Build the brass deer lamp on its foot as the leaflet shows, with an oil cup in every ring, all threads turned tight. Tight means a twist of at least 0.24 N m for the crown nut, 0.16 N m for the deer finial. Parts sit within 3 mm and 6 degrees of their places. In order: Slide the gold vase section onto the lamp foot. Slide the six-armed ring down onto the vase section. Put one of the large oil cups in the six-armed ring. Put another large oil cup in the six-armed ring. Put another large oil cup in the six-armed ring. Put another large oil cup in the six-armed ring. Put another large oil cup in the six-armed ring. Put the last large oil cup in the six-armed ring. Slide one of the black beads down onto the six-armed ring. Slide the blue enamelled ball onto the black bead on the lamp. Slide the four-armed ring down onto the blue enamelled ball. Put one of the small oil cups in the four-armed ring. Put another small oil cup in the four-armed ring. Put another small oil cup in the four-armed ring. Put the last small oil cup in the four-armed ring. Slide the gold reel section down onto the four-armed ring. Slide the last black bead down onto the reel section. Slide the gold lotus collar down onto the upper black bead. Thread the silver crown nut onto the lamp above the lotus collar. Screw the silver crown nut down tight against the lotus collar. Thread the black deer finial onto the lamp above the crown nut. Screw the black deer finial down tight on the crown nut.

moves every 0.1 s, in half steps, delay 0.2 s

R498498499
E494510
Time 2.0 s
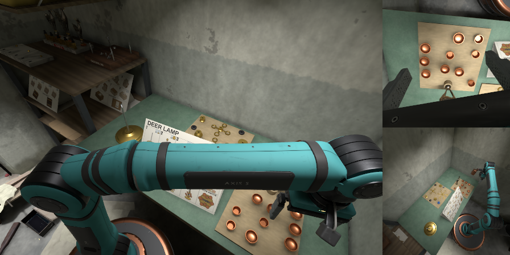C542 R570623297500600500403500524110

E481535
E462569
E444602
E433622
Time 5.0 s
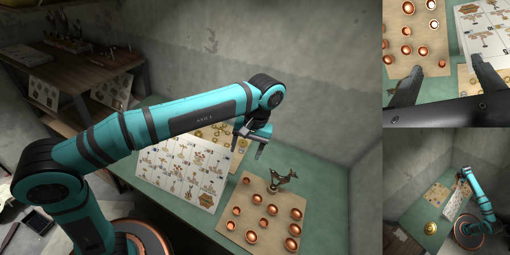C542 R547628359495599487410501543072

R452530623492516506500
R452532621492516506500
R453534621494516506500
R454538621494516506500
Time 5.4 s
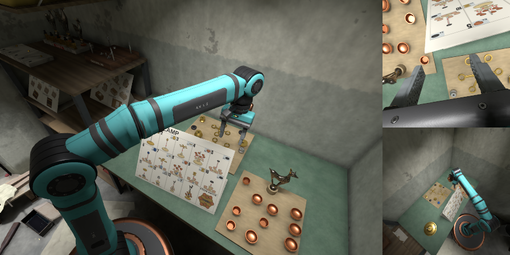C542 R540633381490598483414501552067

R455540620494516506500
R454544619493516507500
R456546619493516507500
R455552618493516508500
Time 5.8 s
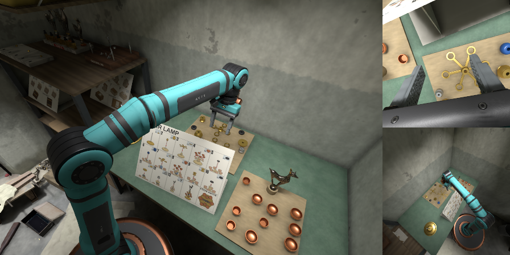C542 R532641402485597479419501559067

R457556614495516506500
R456562611495514507500
R459568609495514507500
R461576604495514507500
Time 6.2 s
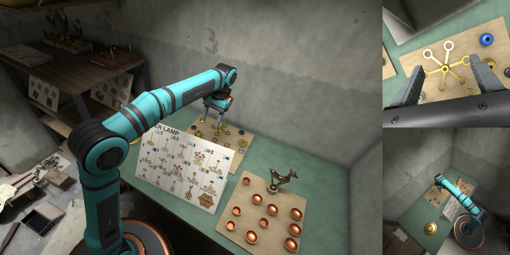C542 R525650423480595476425500567067

R463584599495514507500
R466594586494512506500
R468600575496512504500
R477600556497510503500
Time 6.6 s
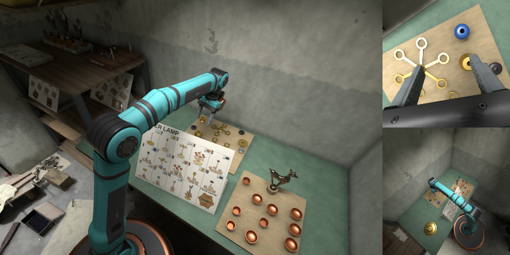C542 R518665441474593475431500572067

R484592537499508504500
R491572519
R496550507
R496526502
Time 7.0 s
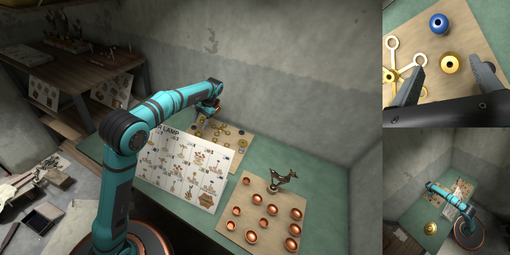C542 R515680448471592474434501575067

hold
R498500499
hold
hold
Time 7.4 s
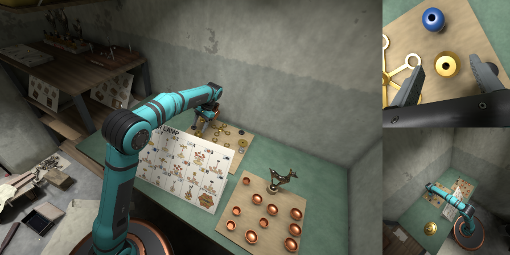C542 R515685449470592474435500576067

hold
hold
R497494497
hold
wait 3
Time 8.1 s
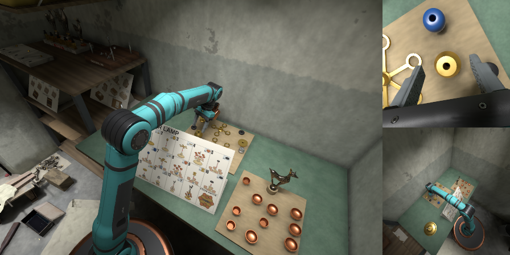C542 R515685449470592474435500576067

R498510499
R500524497
R501542496
R501552496500502500500
R501550496
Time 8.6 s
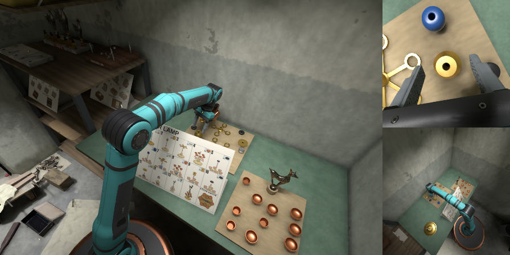C542 R515689449470592474434500576067

R500542497
R498526499
R498514499
hold
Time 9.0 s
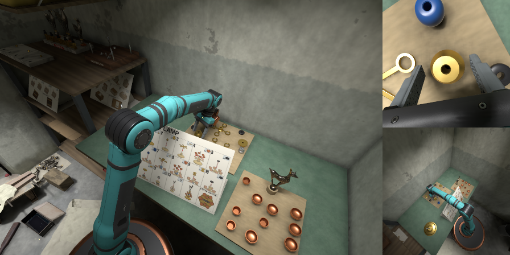C542 R515697448470592474435500576067

R498500499
hold
R497498500500500500473
hold
hold
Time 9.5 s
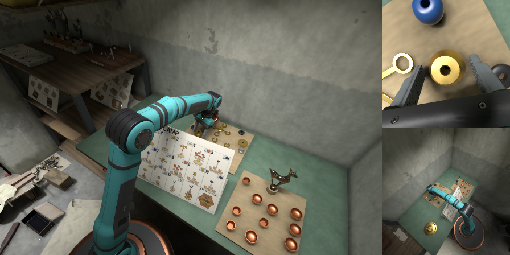C542 R516698448470592475435500576067

hold
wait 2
R498490499
R496480499
R487460500
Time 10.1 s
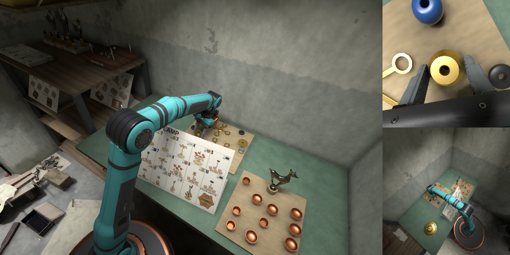C542 R515698448470592474435500576051

R476440501
R454414505
R431402507
R410396510
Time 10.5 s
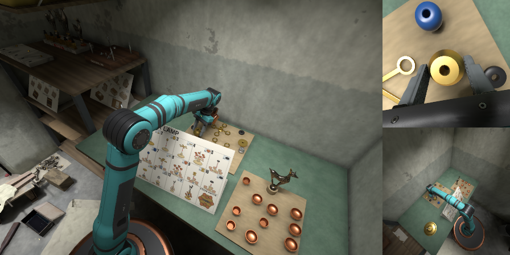C542 R512690449470592475435500576051

R397400510500502500500
R392408513
R386414514
R383418514500502500500
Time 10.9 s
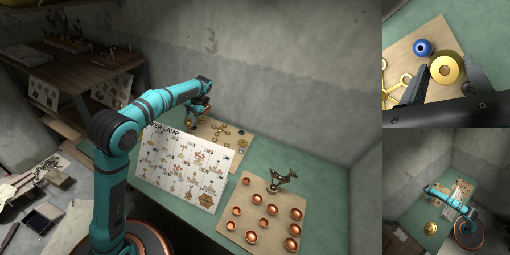C542 R498675450471592475435500576051

R379422513
R378424512
R376426512500502503500
R376430514
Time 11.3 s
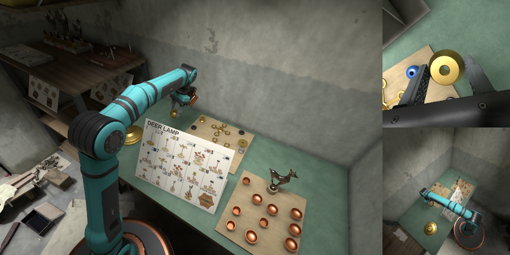C542 R475660453471592475436501577051

R375432513499504502500
R374436515
R371438513
R371444514
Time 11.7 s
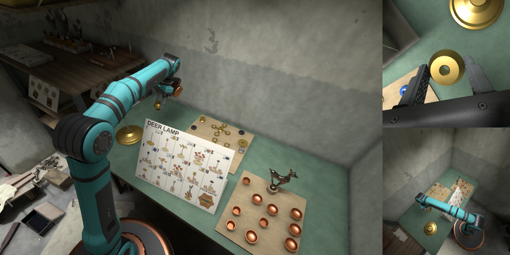C542 R454649456470592475438501578051

R371448515502502501500
R382460513
R394470511
R423486508
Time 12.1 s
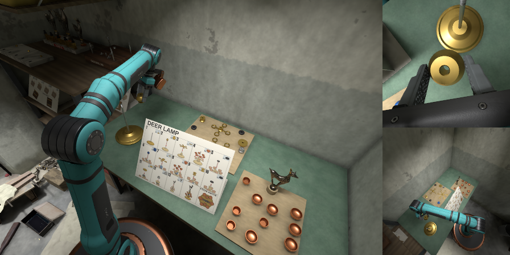C542 R431640458470592476438501579051

R449500506
R476504501
hold
R498496499
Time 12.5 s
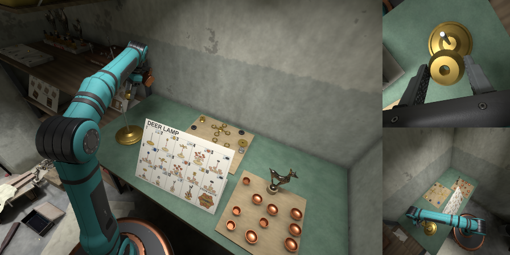C542 R420639460470592476438500579051

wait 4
R502496497
hold
hold
hold
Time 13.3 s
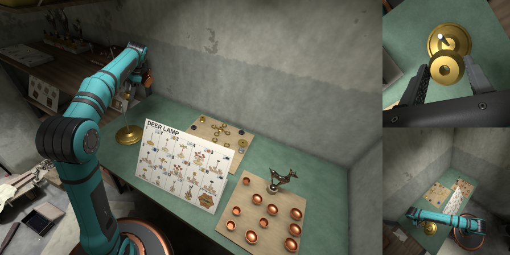C542 R420640460470592476438500579051

R493496492
R484498485
R468500473
R460502464
R458502462
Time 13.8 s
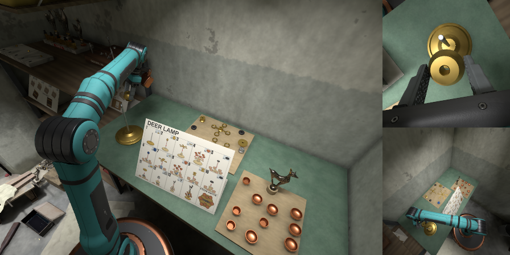C542 R419640459470592476438500579051

R466500468
R476500479
R487500487
hold
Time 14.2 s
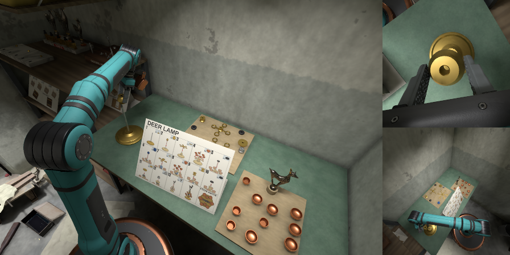C542 R412641453470592476438500579051

hold
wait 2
R501498498
R501502498
R501506498
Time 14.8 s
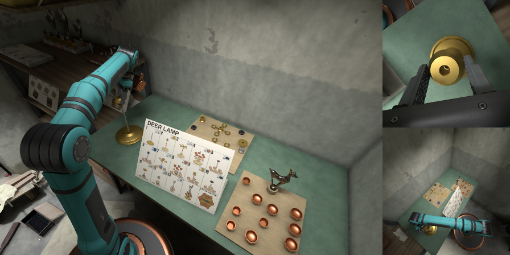C542 R411642452470592476438500579051

R501508498
R500506497
hold
R500498497
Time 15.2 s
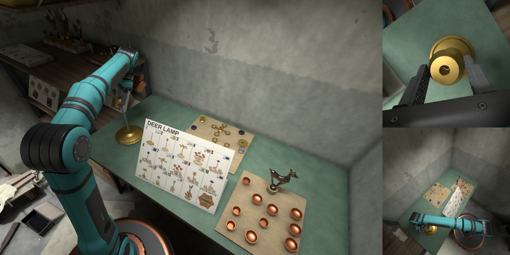C542 R411643452470592476438500579051

R501496498
hold
hold
R501512498
R501532498
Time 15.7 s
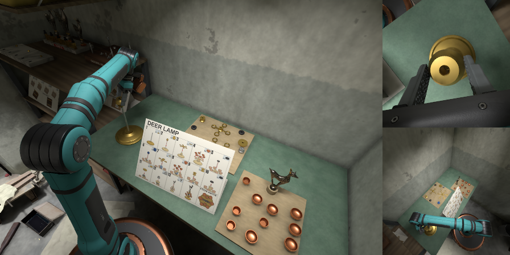C542 R411644452470592476438500579051

R501562498
R501582498
R500598497
R501602498
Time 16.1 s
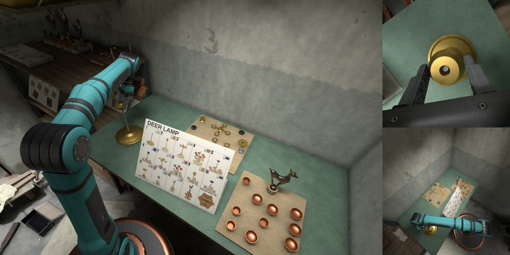C542 R411651452470592476438500579051

R501604498
R501602498
R501596498
R501584498
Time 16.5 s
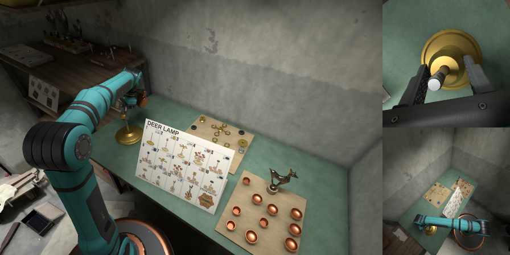C542 R411672452469592476438500579051

R501566498
R501552498
R500536497
R500526497
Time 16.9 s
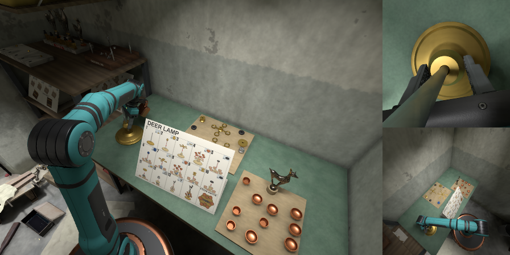C542 R411686452470592476438500579051

R500514497
R501508498
hold
hold
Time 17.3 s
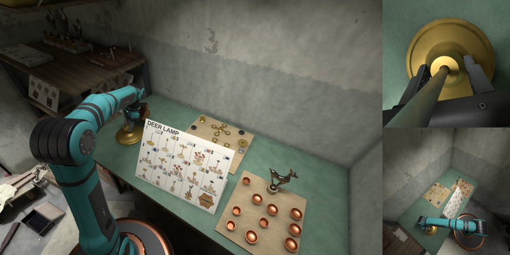C542 R411691452470592476438500579051

hold
R501500498500500500511
hold
hold
hold
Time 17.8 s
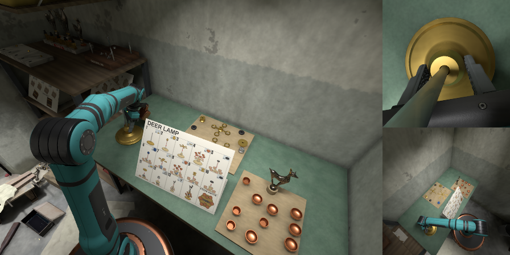C542 R411691452469592476438500579062

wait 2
R500490497
R501482498
R504462498
R511446499500502500500
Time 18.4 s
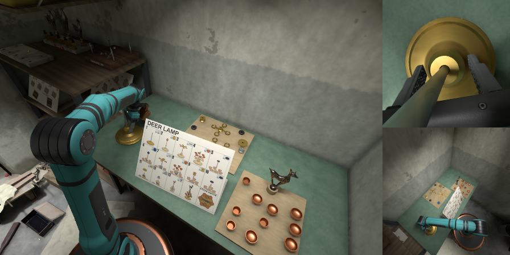C542 R411690452469592476438500579062

R541434499
R575436498499504502497
R608454498499504502500
R624474496499504502496
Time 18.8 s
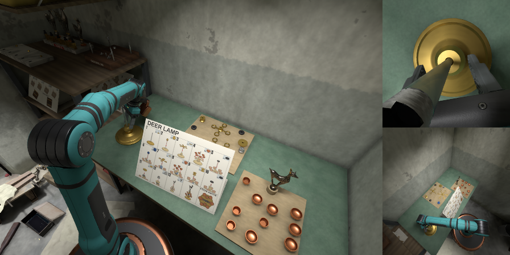C542 R417680452469592476439500579059

R631492496499504502500
R633498492499504502497
R633500491500504500500
R633498487498504499497
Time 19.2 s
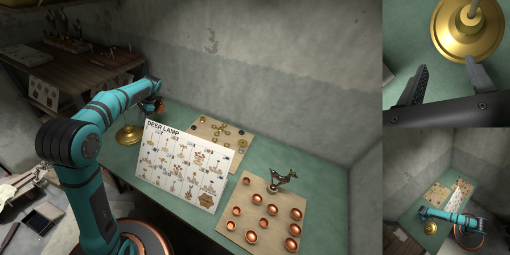C542 R439677451467591477442500581052

R632498483498504499500
R633498481498506499500
R631500476500506500500
R630500472
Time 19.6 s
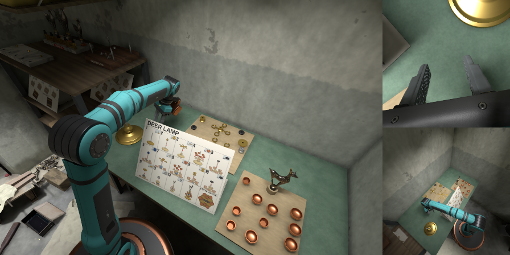C542 R462677449466591477444500583049

R628498469499504502500
R627498466497504501497
R627500461497506501500
R626502457
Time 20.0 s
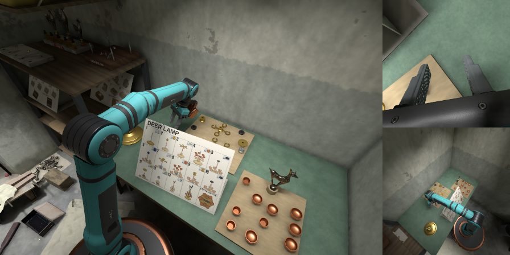C542 R485677444464591478447499585046

R624502452500504500500
R622504449498504499500
R620508448498504499500
R617512446498504499500
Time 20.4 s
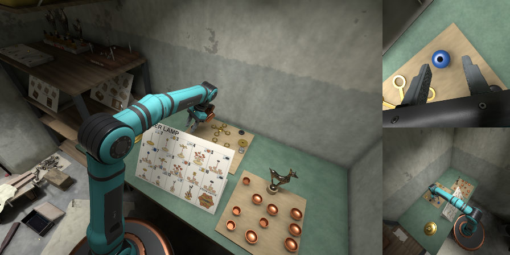C542 R507678436463590479449499586046

R617520445500504500500
R612528444
R596536451498502499500
R577542460498502499500
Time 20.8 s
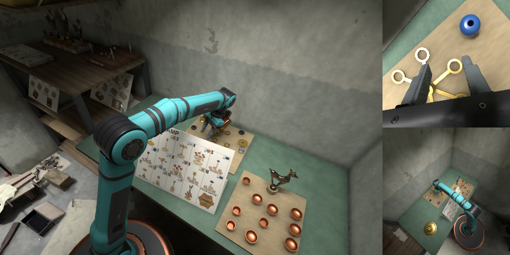C542 R528681427462590479452499588046

R547542473
R525536484
R508522493
R501508498
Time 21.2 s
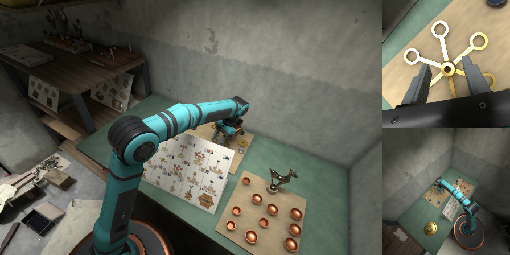C542 R538688421461590479453500588046

hold
hold
hold
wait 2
R496496500
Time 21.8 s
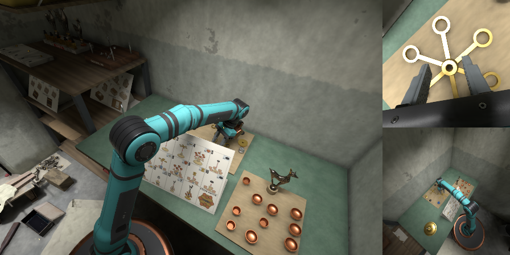C542 R539690421462590479453500588046

hold
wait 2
R498508499
R498518499
R496532498
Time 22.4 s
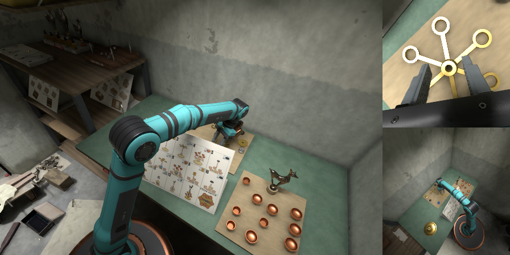C542 R539690422462590479453500588046

R496538498
R497538496
R498532499
R498520499
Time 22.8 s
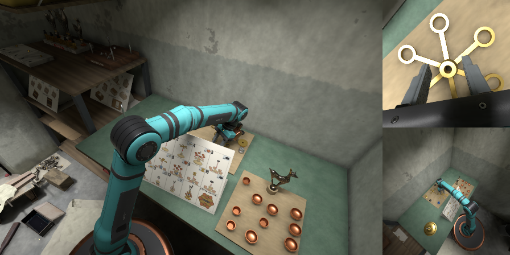C542 R538694421462590479453500588046

R498512499
hold
hold
hold
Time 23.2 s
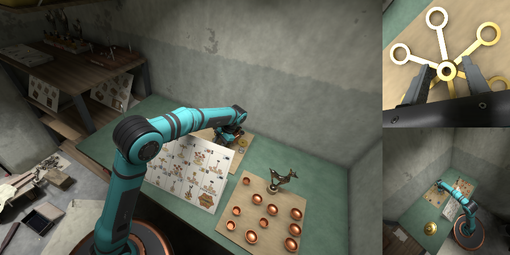C542 R538699421462590479453500588046

R498498499500500500474
hold
hold
hold
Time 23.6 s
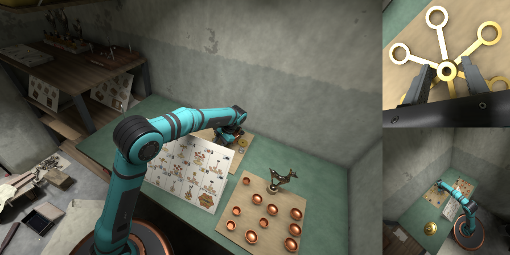C542 R538700421462590479453500588031

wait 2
R496490498
R496480500
R486462506
R475442514
R451422528
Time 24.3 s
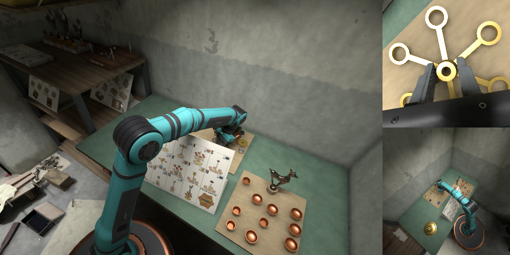C542 R538698421461590479453500588031

R430408537
R410406545
R399412548
R395418548
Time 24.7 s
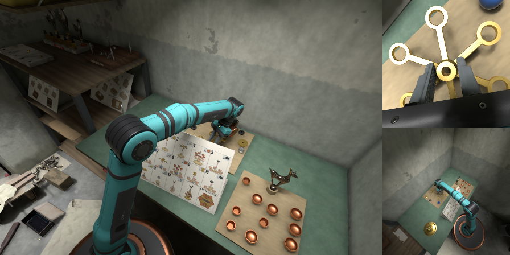C542 R530686427462590479453501588031

R390422548
R388424544
R383428544
R381432540
